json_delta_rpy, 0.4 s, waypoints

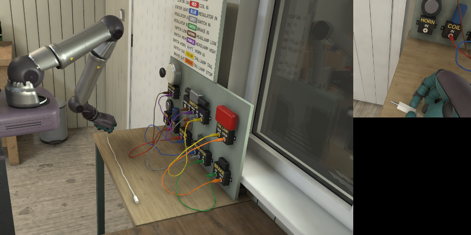R 409 187 32, 17 41 -90, 96 -29 5, 0, tips 18 35 106, 19 56 108, 7 44 67, -10 41 60, -21 40 54. Base. Camera -85 -1220 742, 49 78 -39, 86 -50 7

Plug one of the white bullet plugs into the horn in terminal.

{"arm": {"position": {"x": 54.0, "y": -11.5, "z": 7.0}, "rotation": {"roll": -0.3, "pitch": 1.4, "yaw": -20.1}, "thumb": {"thumb_x": 0.0, "thumb_y": 5.8, "thumb_z": -3.0}, "index": {"index_x": 0.9, "index_y": -4.5, "index_z": -2.5}, "middle": {"middle_x": 0.0, "middle_y": 1.0, "middle_z": -3.4}, "ring": {"ring_x": 0.0, "ring_y": 1.2, "ring_z": -3.4}, "little": {"little_x": -0.1, "little_y": 1.4, "little_z": -2.5}}}
